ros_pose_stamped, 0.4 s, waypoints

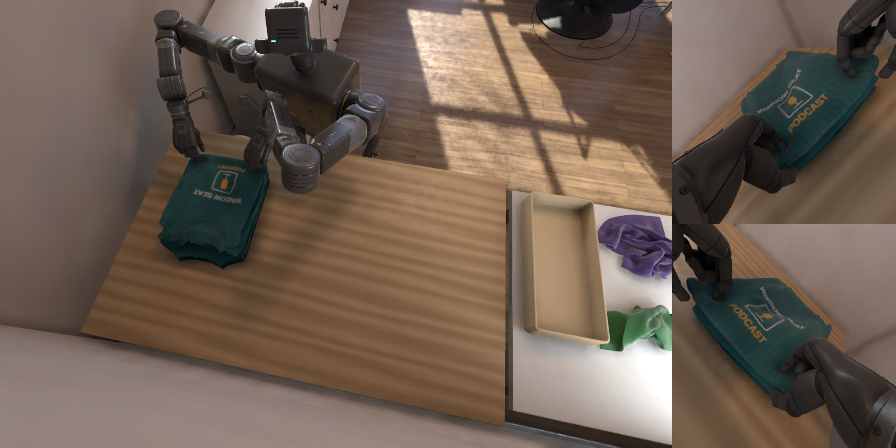R 358 -259 85, 1 10 -100, 81 58 7, 18, tips 15 24 124, 15 70 126, 6 43 74, -10 40 66, -21 39 59. L 297 -68 86, 7 -7 -100, -100 0 -7, 18, tips 15 -24 124, 15 -70 125, 6 -44 74, -10 -40 66, -21 -39 60. Base. Camera 730 499 1070, -34 -21 -92, -49 87 -1
right_pose: {position: {x: 0.3581, y: -0.2587, z: 0.0849}, orientation: {x: -0.457, y: -0.888, z: -0.047, w: 0.016}}
right_gripper: {position: 0.0177}
right_thumb: {thumb_x: 0.0149, thumb_y: 0.0239, thumb_z: 0.1242}
right_index: {index_x: 0.0150, index_y: 0.0698, index_z: 0.1255}
right_middle: {middle_x: 0.0058, middle_y: 0.0434, middle_z: 0.0741}
right_ring: {ring_x: -0.0098, ring_y: 0.0404, ring_z: 0.0658}
right_little: {little_x: -0.0214, little_y: 0.0392, little_z: 0.0595}
left_pose: {position: {x: 0.2975, y: -0.0682, z: 0.0859}, orientation: {x: 0.707, y: -0.706, z: 0.050, w: 0.001}}
left_gripper: {position: 0.0178}
left_thumb: {thumb_x: 0.0150, thumb_y: -0.0240, thumb_z: 0.1242}
left_index: {index_x: 0.0153, index_y: -0.0698, index_z: 0.1252}
left_middle: {middle_x: 0.0061, middle_y: -0.0437, middle_z: 0.0744}
left_ring: {ring_x: -0.0097, ring_y: -0.0402, ring_z: 0.0656}
left_little: {little_x: -0.0213, little_y: -0.0391, little_z: 0.0597}
base: {forward: 0.0000, left: 0.0000, turn_left: 0.000}

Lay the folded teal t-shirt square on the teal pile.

right_pose: {position: {x: 0.3363, y: -0.2657, z: 0.0875}, orientation: {x: -0.456, y: -0.889, z: 0.013, w: 0.045}}
right_gripper: {position: 0.0175}
right_thumb: {thumb_x: 0.0149, thumb_y: 0.0240, thumb_z: 0.1242}
right_index: {index_x: 0.0150, index_y: 0.0684, index_z: 0.1251}
right_middle: {middle_x: 0.0057, middle_y: 0.0435, middle_z: 0.0743}
right_ring: {ring_x: -0.0099, ring_y: 0.0404, ring_z: 0.0657}
right_little: {little_x: -0.0208, little_y: 0.0394, little_z: 0.0595}
left_pose: {position: {x: 0.2752, y: -0.0750, z: 0.0876}, orientation: {x: 0.704, y: -0.708, z: 0.003, w: 0.046}}
left_gripper: {position: 0.0177}
left_thumb: {thumb_x: 0.0150, thumb_y: -0.0235, thumb_z: 0.1238}
left_index: {index_x: 0.0142, index_y: -0.0677, index_z: 0.1255}
left_middle: {middle_x: 0.0060, middle_y: -0.0439, middle_z: 0.0746}
left_ring: {ring_x: -0.0097, ring_y: -0.0402, ring_z: 0.0658}
left_little: {little_x: -0.0211, little_y: -0.0391, little_z: 0.0598}
base: {forward: 0.0001, left: 0.0000, turn_left: 0.000}
